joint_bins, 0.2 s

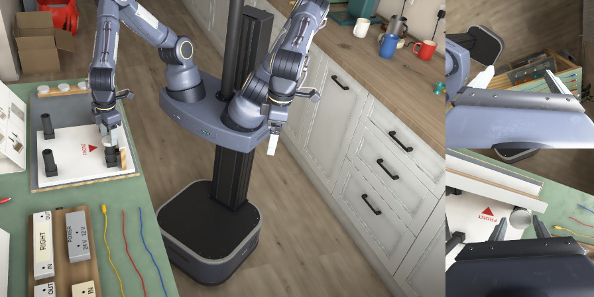R joints 1 43 22 92 -39 61 -128, 496 -111 990, -1 0 -100, 20 98 0, 56. L joints 20 0 0 89 -19 84 101, 355 417 1196, 0 0 -100, 87 50 0, 110. Torso joints 583. Base. Camera 1200 806 1879, -65 -42 -63, -60 79 9

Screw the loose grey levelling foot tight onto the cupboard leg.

128 128 128 128 128 128 128 115 128 128 128 128 128 128 128 255 128 128 128 128
